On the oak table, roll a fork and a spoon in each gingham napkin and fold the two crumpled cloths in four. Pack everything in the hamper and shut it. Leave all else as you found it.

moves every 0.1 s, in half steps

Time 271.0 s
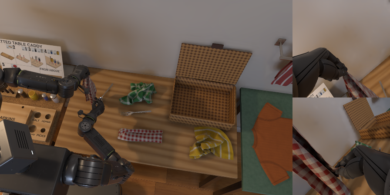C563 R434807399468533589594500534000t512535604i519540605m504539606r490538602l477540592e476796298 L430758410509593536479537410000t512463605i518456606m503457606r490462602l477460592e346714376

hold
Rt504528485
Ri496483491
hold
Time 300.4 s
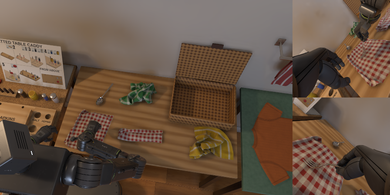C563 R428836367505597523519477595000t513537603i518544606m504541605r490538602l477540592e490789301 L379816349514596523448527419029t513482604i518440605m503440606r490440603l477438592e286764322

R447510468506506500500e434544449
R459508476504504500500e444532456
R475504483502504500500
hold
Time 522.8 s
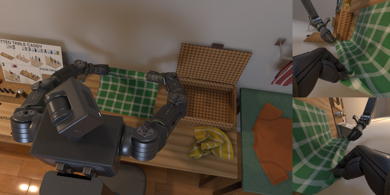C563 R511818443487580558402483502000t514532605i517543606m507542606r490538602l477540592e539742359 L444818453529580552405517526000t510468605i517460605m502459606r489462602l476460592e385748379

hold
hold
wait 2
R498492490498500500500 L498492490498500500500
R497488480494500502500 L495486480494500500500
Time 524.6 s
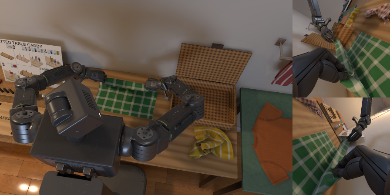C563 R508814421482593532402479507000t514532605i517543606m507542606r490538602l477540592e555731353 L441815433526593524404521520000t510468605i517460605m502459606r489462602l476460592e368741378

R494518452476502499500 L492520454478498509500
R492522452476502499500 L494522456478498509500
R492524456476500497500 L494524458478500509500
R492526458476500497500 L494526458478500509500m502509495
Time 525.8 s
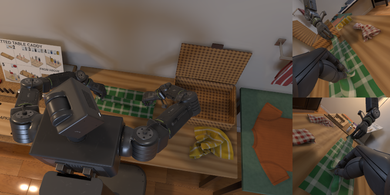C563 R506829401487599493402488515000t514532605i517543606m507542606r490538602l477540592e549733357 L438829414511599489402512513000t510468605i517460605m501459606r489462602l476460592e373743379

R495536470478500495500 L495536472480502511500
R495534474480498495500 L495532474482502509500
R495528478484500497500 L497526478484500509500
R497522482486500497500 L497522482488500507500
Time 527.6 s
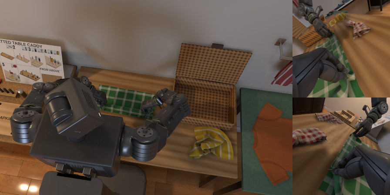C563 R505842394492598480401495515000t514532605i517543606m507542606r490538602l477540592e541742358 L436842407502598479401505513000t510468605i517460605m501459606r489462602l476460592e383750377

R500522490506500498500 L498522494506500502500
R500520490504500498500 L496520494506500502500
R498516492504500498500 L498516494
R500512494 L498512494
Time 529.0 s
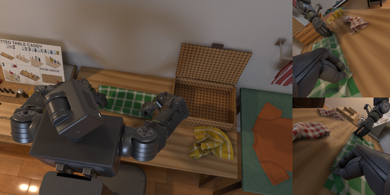C563 R506846392494598483401497515004t513532604i517549606m504548606r488551604l473552595e539745356 L435847406501598483401503513004t512468604i518452607m502450606r488449604l473448595e385753375

R506498496t499470500i500525499m499526499r501520499l502521498 L490498498t501530501i499477499m501476499l503477497
R506498496t500484499m499513498r501509498l502509498 L492498498t500516499i499487497r501490498l502489497
R508498496r501506499l501506498 L492498496r501496499l501494498
R508498496 L490498496t500501500l500496499
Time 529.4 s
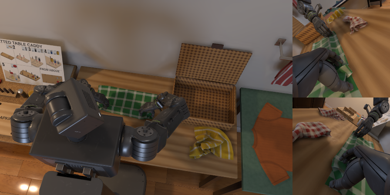C563 R507847392494598483401497515056t513505605i517574606m503574605r489571603l476572592e540745356 L434847406501598483401503513056t513495604i517427605m503427605r489427602l477428593e384753375

R508498496 L490498498i500499500
R508498496 L490498498
R508498496 L490498498
R508498498 L490498498
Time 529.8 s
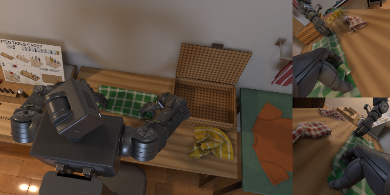C563 R508847392494598483401497515057t513504605i517574605m503574605r490574602l477576591e540745355 L432847406501598483401503513057t513496605i517426605m503426605r489426602l477424591e383752375

R508498496 L490498498
R508498496 L490498498
R508498496 L490498498
R506498496 L492498498
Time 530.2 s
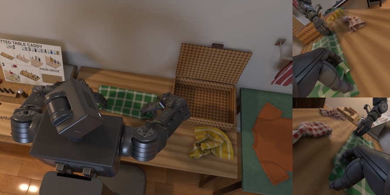C563 R510847391494598483401497515057t513504605i517574605m503574605r490574602l477576591e541745355 L431847407501598483401503513057t513496605i517426605m503426605r489426602l477424591e382752375

R506498496 L492498498
R506498496 L490498498
R508498496 L490498498
R508498498 L490498498
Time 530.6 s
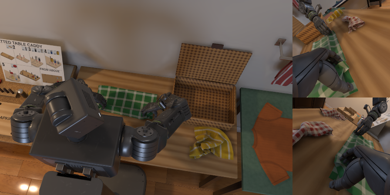C563 R511846391494598483401497515057t513504605i517574605m503574605r490574602l477576591e541745355 L430847407501598483401503513057t513496605i517426605m503426605r489426602l477424591e381752374

hold
hold
hold
hold
R500488498 L498488498
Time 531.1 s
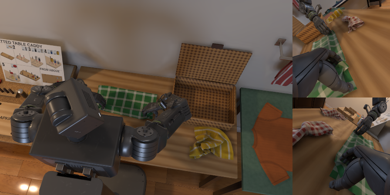C563 R511846391494598483401497515057t513504605i517574605m503574605r490574602l477576591e542745354 L429847407501598483401503513057t513496605i517426605m503426605r489426602l477424591e381752374

R500474498 L498474498e480480511
R500458498 L498458500e467468516
R500448502502500500500e533450511 L498448502e461462518
R498442508504500498500 L494444508504500500500e461460518
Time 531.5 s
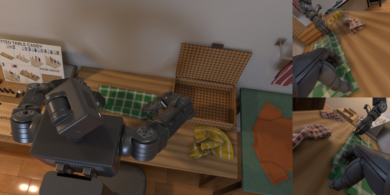C563 R511842391494598483401497515057t513504605i517574605m503574605r490574602l477576591e546740355 L429842407501599483401503513057t513496605i517426605m503426605r489426602l477424591e376748376

R499442516506500498500 L493442514506502500500
R499442520508500496500 L493442518508502502500
R499444524508498496500 L493444520508500502500
R499448522508498496500 L495446520508500502500
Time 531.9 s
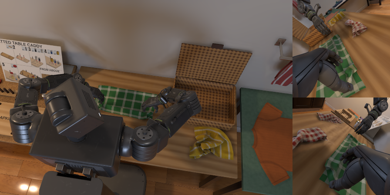C563 R511833395496599487401498515057t513504605i517574605m503574605r490574602l477576591e550731357 L428833410500599487401502514057t513496605i517426605m503426605r489426602l477424591e370741379

R499452522508500496500 L495452518508500502500
R499460516 L497458514508500502500
R499466514504500498500 L497466512
hold
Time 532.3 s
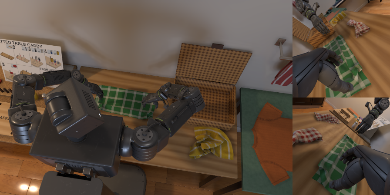C563 R512826398498600491401500515057t513504605i517574605m503574605r490574602l477576591e552725358 L427826413499600491401500514057t513496605i517426605m503426605r489426602l477424591e366736380

L498488502
R500494500
hold
hold
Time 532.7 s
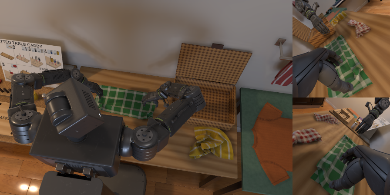C563 R512824399499600491401500514057t513504605i517574605m503574605r490574602l477576591e553724358 L427824414499600491401500514057t513496605i517426605m503426605r489426602l477424591e366736380

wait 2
Re502506498
L500498498
Re508506498 Le496502506
Re508506500 Le492504506
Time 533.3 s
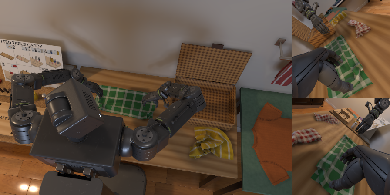C563 R512824399499600491401500514057t513504605i517574605m503574605r490574602l477576591e553725358 L427825414499600491401500514057t513496605i517426605m503426605r489426602l477424591e365736380

Re510506500 Le488508507
R500496498e512506499 L498496498e486512505
R500496498e512508497 Le484514503
Re514508497 Le484516503
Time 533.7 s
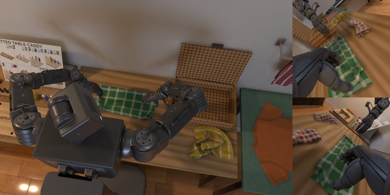C563 R512824399499600491401500514057t513504605i517574605m503574605r490574602l477576591e556725357 L427824414499600492401500514057t513496605i517426605m503426605r489426602l477424591e363737381

Re514510497 Le484520503
Re514512497 Le484522503
R498498498500500500500e514512495 Le484522503
Re512512495 L500498498e484522503
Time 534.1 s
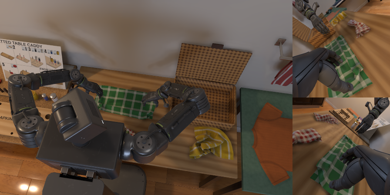C563 R512824399499600491401500515057t513504605i517574605m503574605r490574602l477576591e558727357 L427824414499600492401500514057t513496605i517426605m503426605r489426602l477424591e359740381

Re512514493 Le484524501
Re512514493 Le486526501
Re510516494 Le486526499
R500498498e508516494 Le488526501
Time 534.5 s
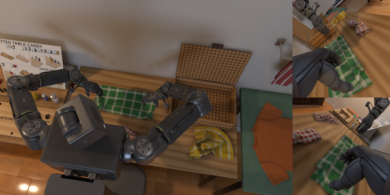C563 R511824399499600491401500515057t513504605i517574605m503574605r490574602l477576591e560729355 L427824414499600492401500514057t513496605i517426605m503426605r489426602l477424591e357744381

Re508516492 Le488526499
Re508516492 L500500498e490526498
Re506516492 Le490524498
Re506518492 Le490526498
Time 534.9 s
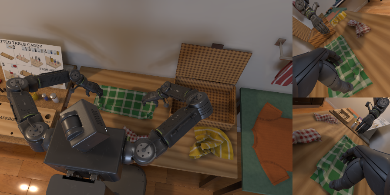C563 R511824399499600491401500514057t513504605i517574605m503574605r490574602l477576591e562731354 L427824414499600491401500514057t513496605i517426605m503426605r489426602l477424591e354747380

R500500498e506520490 Le490526498
Re506520490 Le492526498
Re504518492 L500500498e494522498
Re502514496 Le496518500
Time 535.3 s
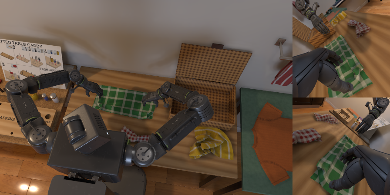C563 R512824399499600491401500515057t513504605i517574605m503574605r490574602l477576591e563734352 L427824414499600492401500514057t513496605i517426605m503426605r489426602l477424591e352751380

hold
hold
Re500506500 Le500506500
hold
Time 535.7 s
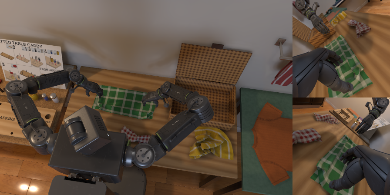C563 R512824399499600491401500514057t513504605i517574605m503574605r490574602l477576591e563734351 L427824414499600492401500514057t513496605i517426605m503426605r489426602l477424591e352752380

hold
hold
hold
R488504507502500500500t500505500i500495500m500495500r500496500l500494500e494510508 L510504494502500500500t500496500i500505500m501505500r500505500l500505500
R479510517e489520517 L522510491
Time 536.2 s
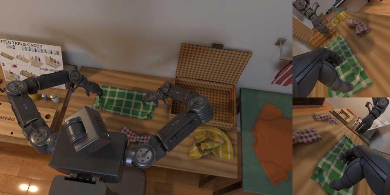C563 R511824399499600491401500514055t513505605i517573605m503573605r490574602l477575592e563735351 L427824414499600492401500514056t513495605i517427605m503427605r489427602l477425592e352753380

R465516528m500495500r500496500l500494500e481532527 L537516486i500505500m500505500r500505500l500505500
R456520536504500500500t500504500i500496500m500496500r500496500e477540531 L547520484504502500500t500496500i500504500m500503500r500503500l500502500
R450522540t500504500i500498500m500499500e472542535 L555522482m500502500
R446522542504500500500t500512498i500493499m500497499e468542537 L557522479504500500500t500497500l500501500
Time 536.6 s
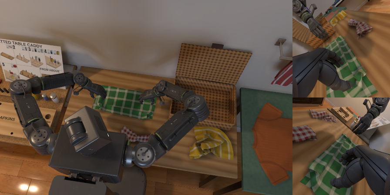C563 R505827405499600493401500514044t513511605i517568605m503567605r490568602l477569591e560740356 L434827412499600493401500515045t513490605i517433605m503432605r489432602l477430592e356754382

R446522542504500500500t500501500i500499500m500499500e462538540 L559522479504500500500t500497500i500502500m500502500
R446522542506500500500e456534542 L557520479t500490499i500506500m500504500e529510515
R446522544e452530542 L559522479504500498500t500498500i500501500m500501500e543510522
R446522544506500500500e450528540 L559522479504500498500t500501500i500498500m500499500
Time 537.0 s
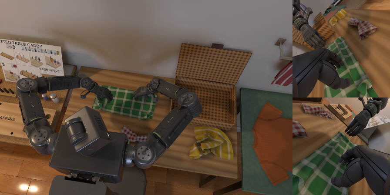C563 R497831412499600494401500514041t513513605i517566605m503566605r490568602l477569591e553745362 L443831409499600495401500515035t513484604i517437605m504435605r489432602l477431592e362756386

R446522544 L557524479
R446524542504500500500 L557522479504500500500
R446522542504500500500 L557522479504500500500
R446522542506502500500 L559522479
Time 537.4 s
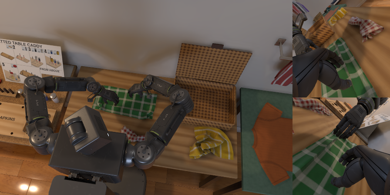C563 R488835419499600496401500514042t513512605i517567605m503566605r490568602l477569591e545750368 L452835406499600497401500515042t513488605i517433605m503433605r489432602l477431592e369757389

R446522542 L559522479504500498500
R446520542506500500500 L557522479504500498500e555508518
R448520540 L555520482
R454518538504500498500 L549518484504500500500
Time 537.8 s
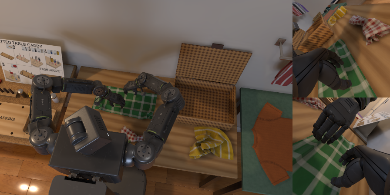C563 R480839427500600498401500514042t513512605i517567605m503566605r490568602l477569591e535755373 L462839403500600498401500515042t513488605i517433605m503433605r489432602l477431592e377758392

R461516530 L541514484504500500500
R469510523504502500500 L534512488
R481506513 L522506491
hold
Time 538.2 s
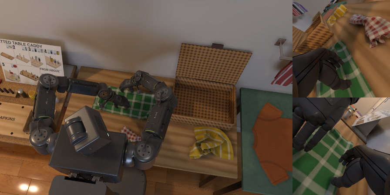C563 R474841431500600499401500515042t513512605i517567605m503566605r490568602l477569591e529758375 L468841402500600500401500515042t513488605i517433605m503433605r489432602l477431592e383759393

R496500500502500500500 L504500496
R498500498
hold
hold
R500502498 L500502496
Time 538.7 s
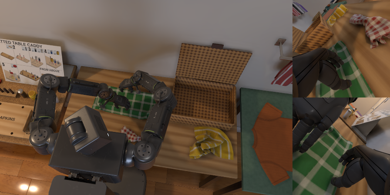C563 R474841432500600500401500515042t513512605i517567605m503566605r490568602l477569591e528759375 L468841402500600500401500515042t513488605i517433605m503433605r489432602l477431592e384759393

R500506498 L500508496
R500512498 L500514496
R500516498 L500516496
R502520498 L500518496
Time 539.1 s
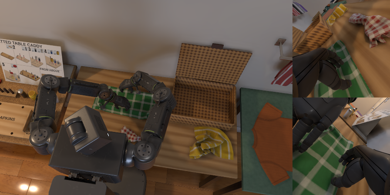C563 R474843432500600500401500515042t513512605i517567605m503566605r490568602l477569591e527760375 L468843401500600500401500515042t513488605i517433605m503433605r489432602l477431592e384760393

R502520498 L500520496
R500520498 L500520496
R500520498 L500520496
R498518498 L498518496
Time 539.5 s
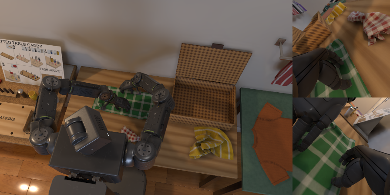C563 R474846432500600500401500515042t513512605i517567605m503566605r490568602l477569591e526763375 L468846401500600500401500515042t513488605i517433605m503433605r489432602l477431592e385763393

R500516498 L498518496
R500514498 L498516496
R500510498 L500512496
hold
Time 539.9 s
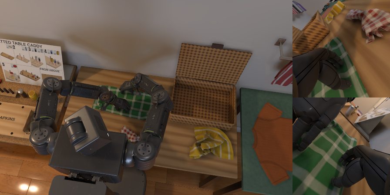C563 R474849432500600500401500515042t513512605i517567605m503566605r490568602l477569591e525765375 L468849401500600500401500515042t513488605i517433605m504433605r489432602l477431592e385765392

R500502498
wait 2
Rm500501500
hold
Rt500505500i500495500m500495500r500495500l500494500 Lt500495500i500505500m500505500r500505500l500505500
R500504498 L500504498
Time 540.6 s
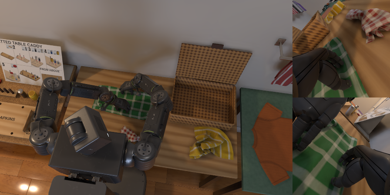C563 R474849432500600500401500515041t513512605i517566605m503566605r490567603l477568592e524766375 L468849401500600500401500515041t512488605i517434605m504434605r489433602l477432592e385765392

Ri500495500r500495500l500494500 Lm500505500r500505500l500505500
Rt500505500i500494500m500495500r500494500l500494500 Lt500495500i500505500m500505500r500505500l500505500
Rm500495500r500494500l500494500 L498506498i500505500m500505500r500505500l500505500
Rt500505500i500494500m500495500r500494500l500495500 Lt500495500m500505500r500505500l500505500
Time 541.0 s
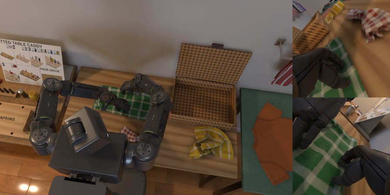C563 R474849432500600500401500515031t513516605i517560606m503560605r490559603l477559592e524766375 L468849401500600500401500515032t512485605i517439605m504440605r489440602l477439592e385765392

Rt500506500i500494500m500495500r500494500l500495500 Lt500494500i500505500m500505500r500506500l500505500
Rt500506500i500493500m500495500r500494500l500495500 Lt500493500i500505500m500505500r500506500l500505500
R502506498t500507499i500492499m500495500r500494500l500495500 Li500505500m500505500r500506500l500505500
Rt500507499i500497499m500495500r500494500l500495500 Lt501492499i500506500m500505500r500506500l500505500
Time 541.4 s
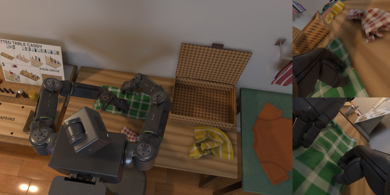C563 R474849432500600500401500515022t513520605i517557606m503554605r490552603l477553592e524766375 L468849401500600500401500515024t512482605i517443606m504446605r489447602l476445592e385765392

Rt500507499m500495500r500494500l500495500 L500506498t501492499i500506500m500505500r500506500l501506500
Rt500505500m500495500r500494499l500495500 Li500506500m500505500r500506500l501506500
Rt500505500m500495500r500494499l500495500 Lt501494500i500507500m500505500r500506500l500506500
Rt500506500m500495500r500494500l500495500 Lt500495500i500507500m500505500r500506500l500505500
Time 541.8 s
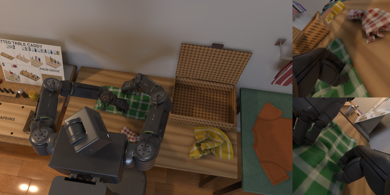C563 R474849432500600500401500515016t513524605i517556605m503549605r490545602l477548592e524766375 L468849401500600500401500515013t512476605i517448606m504452606r489454603l477452592e385765392

Rt500507500m500494500l500495500 Lt500494500i500508499m500506500r500506499l500505500
Rt500507499r500495500l500495500 Lt500492500i500509499m500506500r500506499l500506500
Rt500502499m500494499l500495500 Lt500496499i500508498m500506499l500506500
Rm500494499 Li500508498m500501499
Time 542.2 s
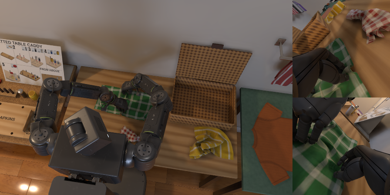C563 R474849432500600500401500515011t513526605i517556605m503544606r490540602l477542592e524766375 L468849401500600500401500515006t512475606i517455606m503457606r489460602l476458592e385765392

R500506498t500506499m500499499r500504500l500501500 Lt501489497i500505498m500502499
Rt501516496i500495499m500497498l500506500 Lt502479494i499508497m500504498
Rt502526491i500490497m500495497 Lt503470488i499513494m501507497
Rt503530487i500487496m501493496l500504500 Lt504468486i499515493m501507496
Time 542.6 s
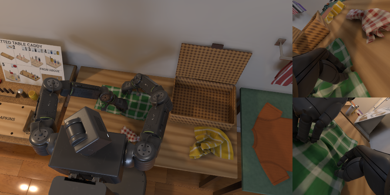C563 R474849432500600500401500515002t514533604i517551604m503543605r490543602l477545592e524766375 L468849401500600500401500515001t512471605i517457605m503458605r489461602l477461592e385765392

Rm501492496l500501500
Rl500499500
Ri499491497
Rr500499500
R500500498 L498504496m500507496
R500494498 L498498496
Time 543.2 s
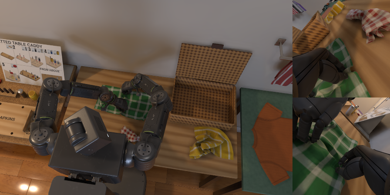C563 R474850432500600500401500515000t515537603i517550604m503543605r490543602l477545592e524766375 L468849401500600500401500515001t512471605i516457605m504458605r489461602l477461592e385765392

R500484498 L498488496
R500474498m501492497 L498478496e496482504
R500464496l500499500 L500468496e498474506
R500460496 L500462496i500516493
